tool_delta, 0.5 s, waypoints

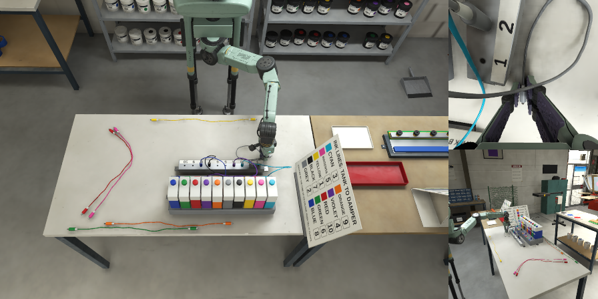R 245 1415 797, 8 100 2, -27 0 96, 12. Base. Camera 1434, 2 86 51, 100 -3 0

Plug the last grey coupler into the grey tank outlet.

R514495444518500561488 B500500500
